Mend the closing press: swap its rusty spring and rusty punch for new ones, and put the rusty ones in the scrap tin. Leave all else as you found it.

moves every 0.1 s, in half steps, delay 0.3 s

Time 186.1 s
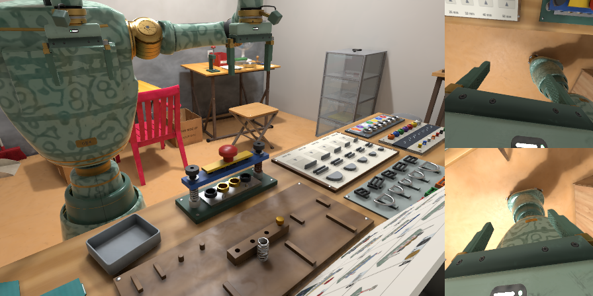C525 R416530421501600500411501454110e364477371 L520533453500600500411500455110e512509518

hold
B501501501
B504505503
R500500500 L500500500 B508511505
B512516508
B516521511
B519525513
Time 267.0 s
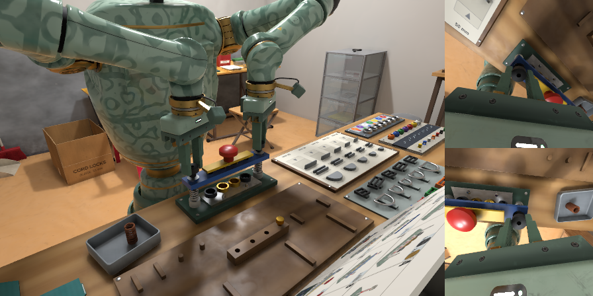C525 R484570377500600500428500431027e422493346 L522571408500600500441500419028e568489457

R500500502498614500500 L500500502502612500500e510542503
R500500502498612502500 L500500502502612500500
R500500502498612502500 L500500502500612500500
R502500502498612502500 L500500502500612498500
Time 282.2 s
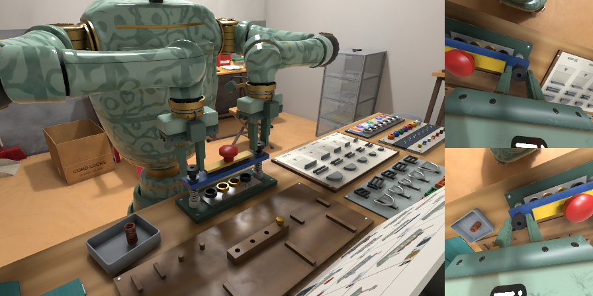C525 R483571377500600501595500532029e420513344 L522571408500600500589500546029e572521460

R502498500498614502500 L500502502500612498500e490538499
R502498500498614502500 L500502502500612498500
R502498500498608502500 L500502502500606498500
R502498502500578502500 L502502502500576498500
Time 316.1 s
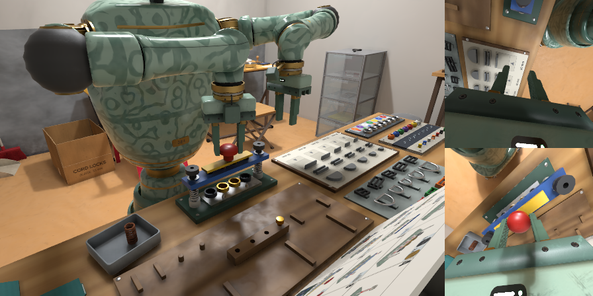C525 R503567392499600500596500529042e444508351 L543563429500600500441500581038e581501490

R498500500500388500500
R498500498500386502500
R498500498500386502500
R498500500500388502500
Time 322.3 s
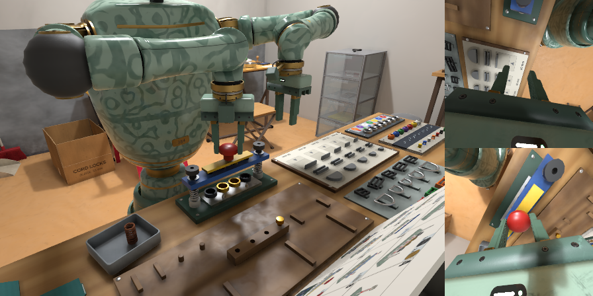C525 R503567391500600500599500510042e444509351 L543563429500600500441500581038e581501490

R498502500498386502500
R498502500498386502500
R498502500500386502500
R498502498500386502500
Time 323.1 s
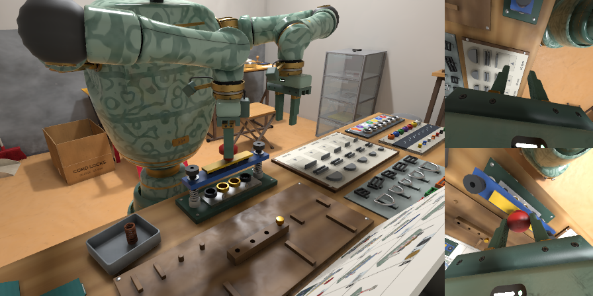C525 R503567392500600500491500600042e444499352 L543563429500600500441500581038e581501490

R498500498500386500500
R498500498500386500500
R498498498500386500500
R498498498500386500500
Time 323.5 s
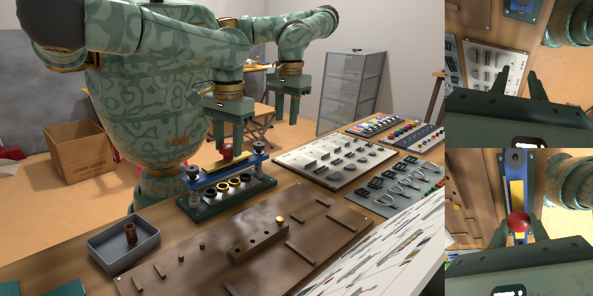C525 R503566392500600500415500552042e445494354 L543563429500600500441500581038e581501490

R498498498500386500500
R498496500500386500500
R500496500500386500500
R500496500500386500500
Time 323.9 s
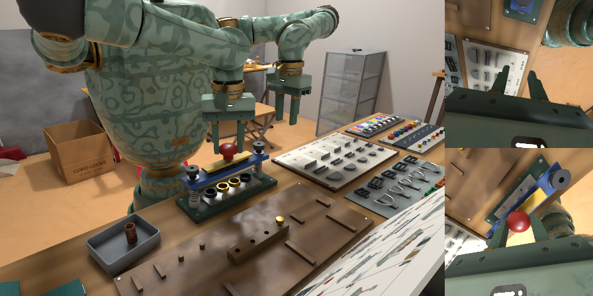C525 R503566392500600500404500472042e445490355 L543563429500600500441500581038e581501490

R500496500500392500500
R498498500500432500500
R498498500500474500500
hold
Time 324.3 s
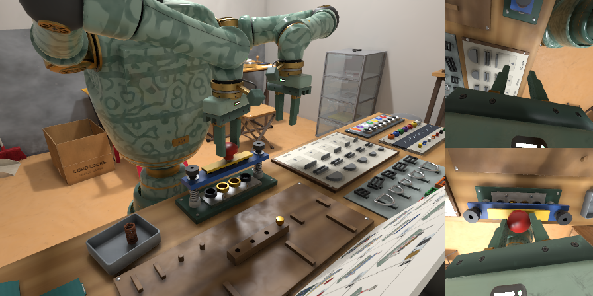C525 R503566392500600500454500411042e445487356 L543563429500600500441500581038e581501490

R500498500
R500496500
R500484500
R497472494500504500500
R493472477500514500500
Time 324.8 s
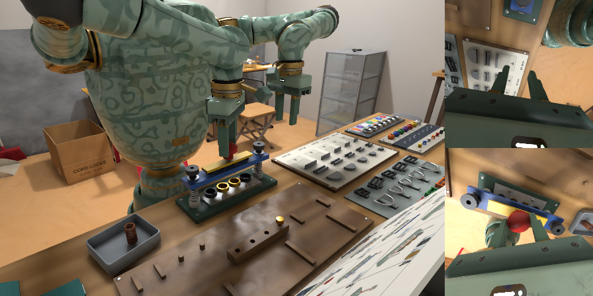C525 R503566391500600500465500406042e445487356 L543563429500600500441500581038e581501490

R488482457500524500500 L498498498
R485492439500532500500 L488500489
R484498430500538500500 L475500479
R483498424500540500500 L452498458
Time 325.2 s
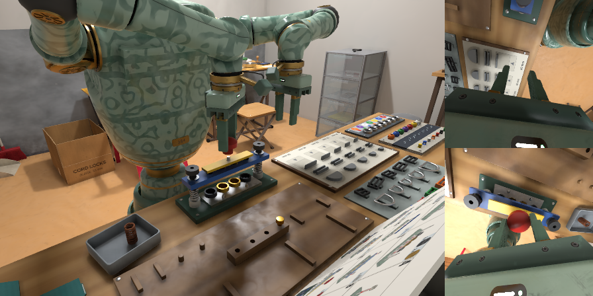C525 R503561390500600500461500408042e443485355 L543563429500600500441500581038e581501490

R482500426498540500500 L433498441
R482500426498540500500 L419498428
R484500426498540500500 L413500423
R484502426500540500500 L410498422
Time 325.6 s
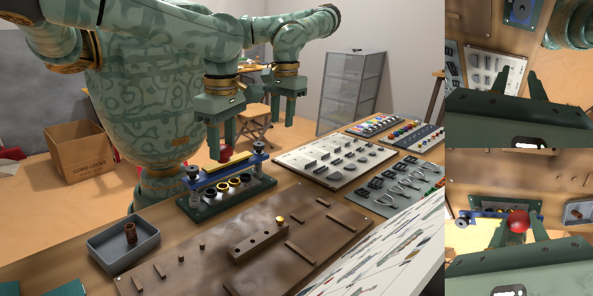C525 R499560373500600500436501424042e432485351 L536563423500600500441500581038e579499477

R482508426500540500500 L413500423
R482520426500540500500 L415512427
R484534426498540500500 L422526432
R484554428498540500500 L442528449
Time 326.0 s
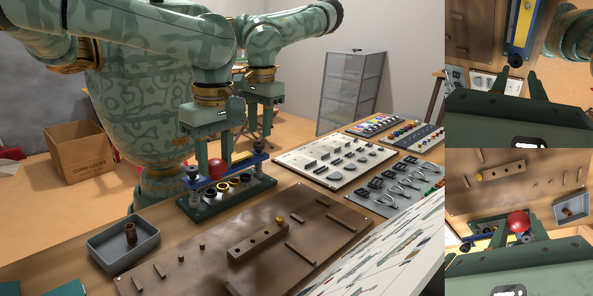C525 R496561359500600500418500443042e427487349 L520563409501600500441500581038e571497459

R484568430498538500500 L463520469
R485576435498534500500 L484512486
R489574447500530500500 L495504495
R494568469500518498500
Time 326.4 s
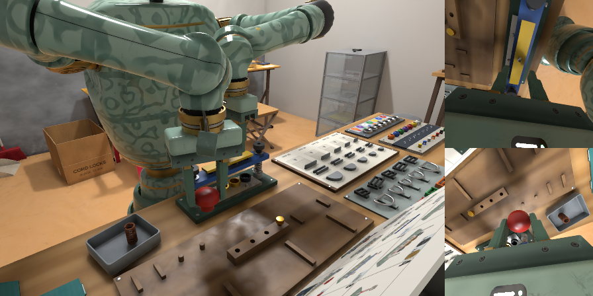C525 R492568343500600500405500469042e423492346 L504567395501600501441500581038e559499441

R496556488
R498538500
R500524502498500500516
hold
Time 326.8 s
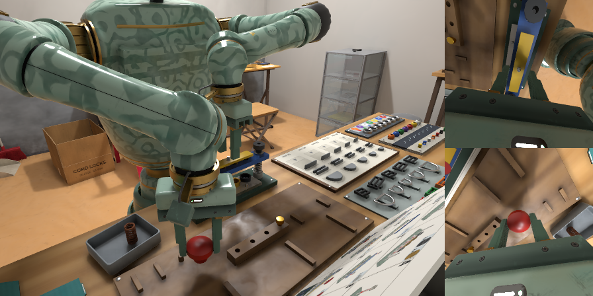C525 R489584332500600501401500490042e424503345 L502569393500600500441500581038e557500439

hold
hold
hold
hold
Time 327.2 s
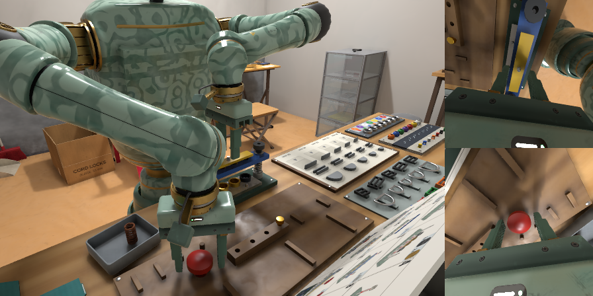C525 R489590332500600499401500490058e425506345 L502569393500600500441500581038e557500439

L498500500
L498504500
L498512500
L500520500
L500524502
L500524502
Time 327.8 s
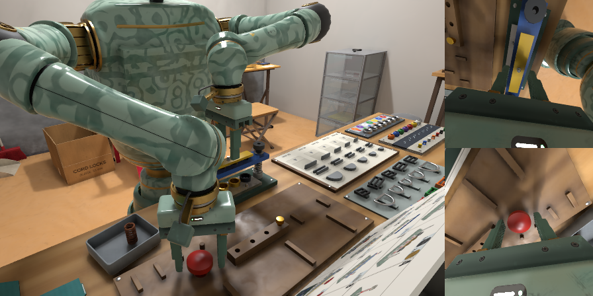C525 R489590332500600499401500490058e424506344 L502570393500600500441500581038e557501439

L498514502
L498504500
hold
L500500500500500500462
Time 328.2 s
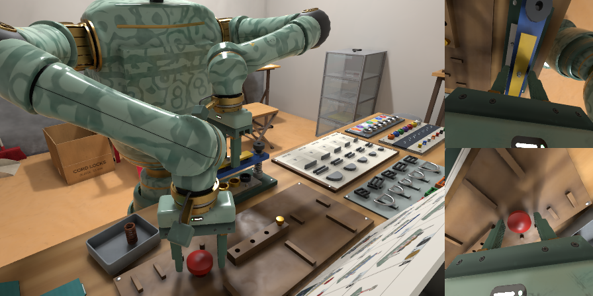C525 R489590332500600499401500490058e424506344 L502574393500600500441500581038e557504439

hold
hold
hold
L500496502
R500484500 L500484502
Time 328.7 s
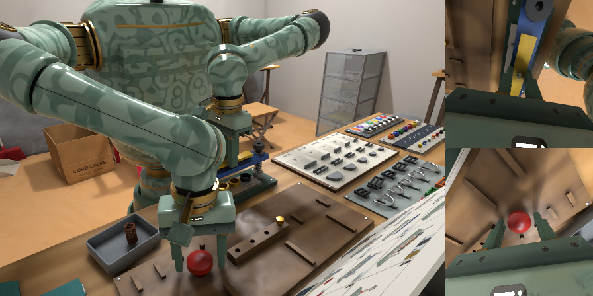C525 R489590332500600499401500490058e424506344 L502575393500600500441500581023e557505439

R500466502 L500468500
R501438504500502500500 L500450502e503474506
R499418508500504500472 L503440508
R504406528500514500500 L519454520
R509408549500526500500 L537476533
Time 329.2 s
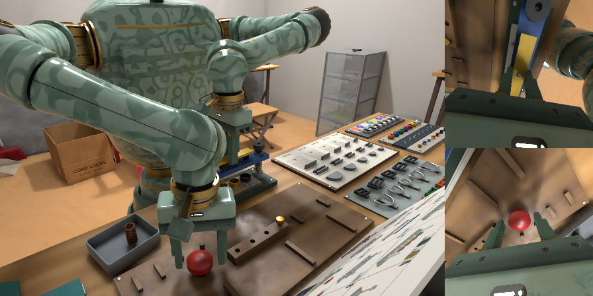C525 R489587332500600499401500490058e424504345 L502572393500600500441500581023e557502439

R511428565500534500500 L556492553
R512452571500536502500 L572498567
R512476575500536502500 L579500572
R512490575500538500500 L581500574
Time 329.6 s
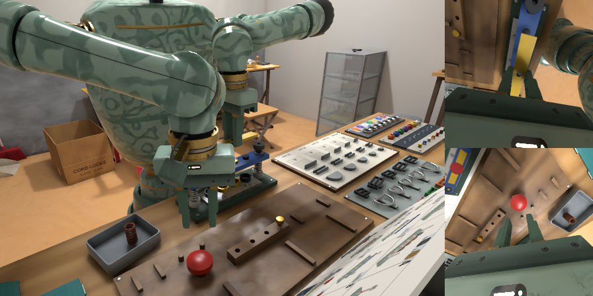C525 R490569337501600499400501500030e421494345 L506563397500600500441500581023e561497444

R512498573500538500500 L581500576
R512500573500538500500 L581500576
R512500575500538500500 L576500570
R510500575500538500500 L569500563
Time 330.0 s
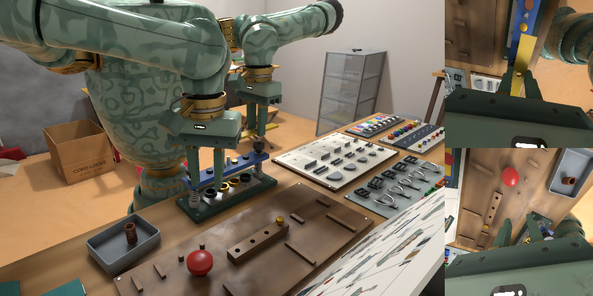C525 R493562353500600499404500527030e423490347 L522562411500600499441501581023e573497462

R510506573502538500500 L551500547
R512512573502538500500 L532500530
R512518573500538500500 L514498514
R512520569500536500500
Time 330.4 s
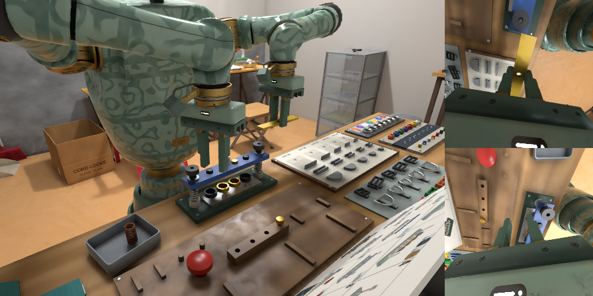C525 R496562370500600499417500555030e431490349 L540563427500600499441500581023e581500488

R508518557500530500500
R506512542500522500500
R503506522
L500500500
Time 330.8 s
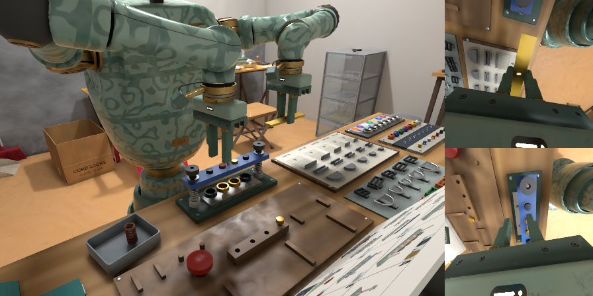C525 R499566385499600500434500575030e439494351 L542562429500600500441500581023e581501490

hold
R498500500
hold
R498502502
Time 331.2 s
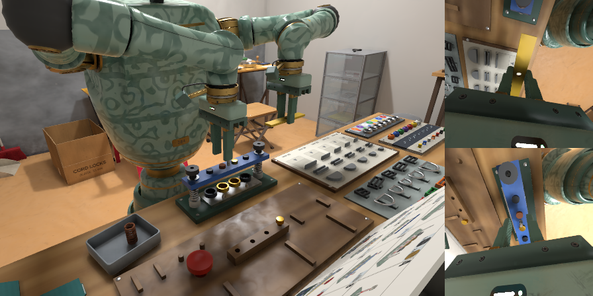C525 R500568389499600499439500580030e441494352 L543563429500600500441500581023e581501490

R498504502
R500506502
R500512500
R500520500
R498526500
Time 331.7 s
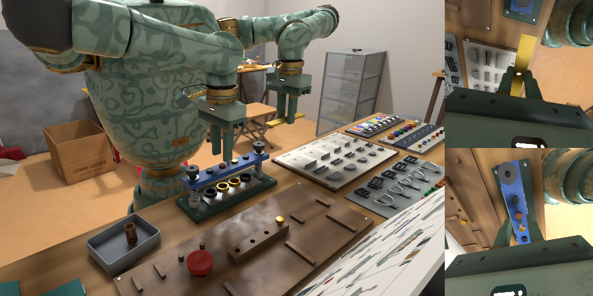C525 R499568389499600500439500579030e441495352 L543563429500600500441500581023e581501490

R498522502
R500516502
hold
hold
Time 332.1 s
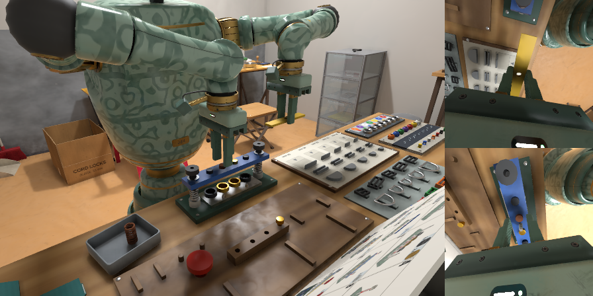C525 R499573389499600500439500579030e442498351 L543563429500600500441500581023e581501490

hold
R498498500500500498470
hold
hold
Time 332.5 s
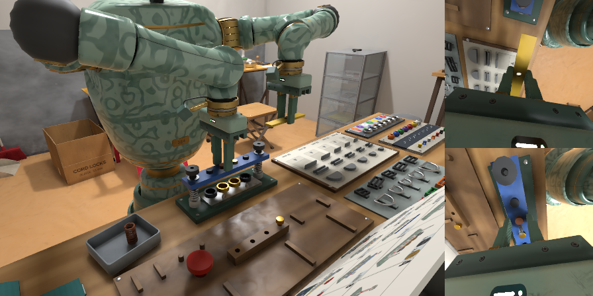C525 R500575389499600500439500579030e443498351 L543563429500600500441500581023e581501490

hold
R500492500
R500480500
R498458500
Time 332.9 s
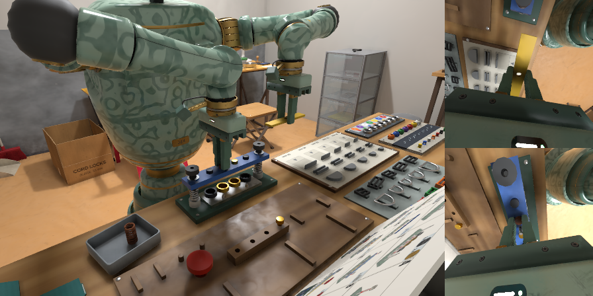C525 R500574389500600500439500579014e442498351 L543563429500600500441500581023e581501490

R498434500
R489424491
R477428481
R459446465
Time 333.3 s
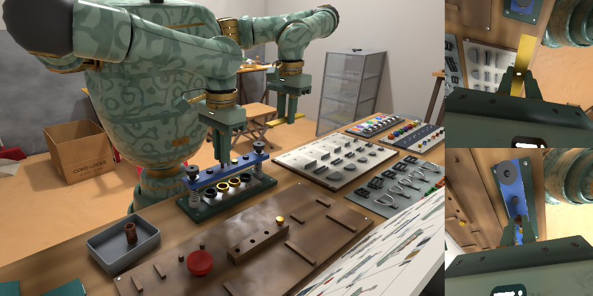C525 R499568389500600500439501579013e441496351 L543563429500600500441500581023e581501490

R440470450
R429490439500502502500
R422498434
R422506432
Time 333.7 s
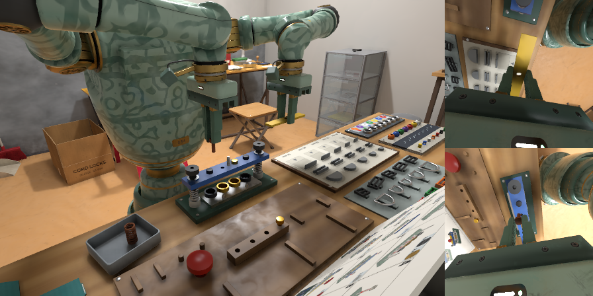C525 R491555382501600500439501579013e429487349 L543563429500600500441500581023e581501490

R420518432
R420532432
R420544432
R422552432
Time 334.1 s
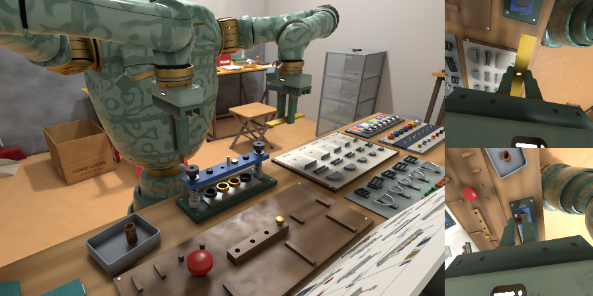C525 R477556370500600500440500580013e413488346 L543563429500600500441500581023e581501490

R422554434
R427554440e429528514
R436552446e439526515
R452542460e461518511
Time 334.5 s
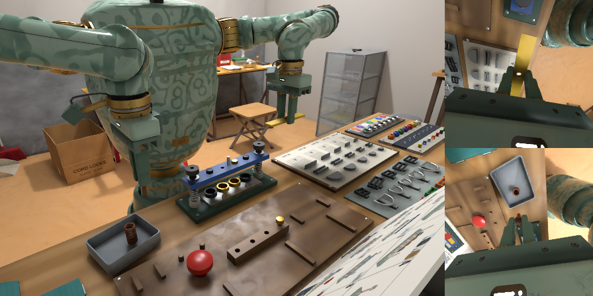C525 R461565356500600500440500580013e393494346 L543563429500600500441500581023e581501490

R471530478e481512507
R488516489e492508503 Le502506502
hold
hold
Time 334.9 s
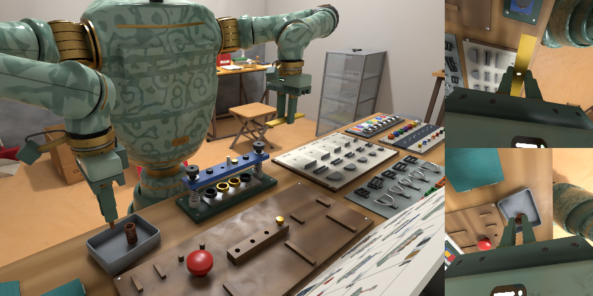C525 R449575346500600500440500580013e380499349 L542563429500600500441500581023e581501490

hold
hold
hold
R500504500
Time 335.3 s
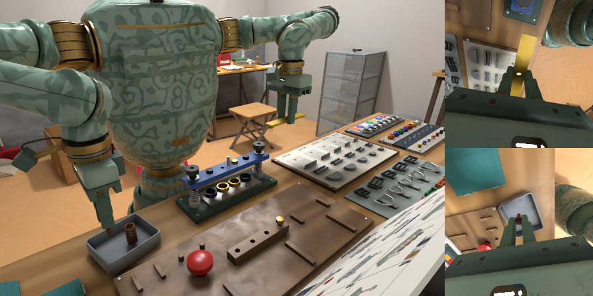C525 R448576345500600500440500580013e379500349 L543563429500600500441500581023e581501490

R500508500
R498514500
R498522502
R500530502
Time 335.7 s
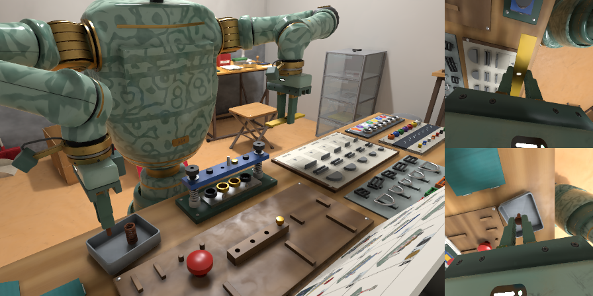C525 R448577345500600500440500580013e379501349 L543563429500600500441500581023e581501490

R500534502
R500534500
R500526500
R498518500500500500514
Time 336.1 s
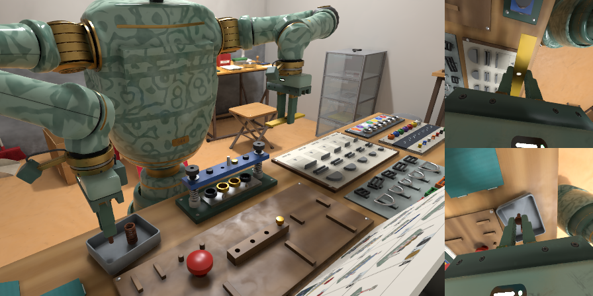C525 R448583345499600500440500580013e381503348 L543563429500600500441500581023e581501490

hold
R500502502
hold
R500496502
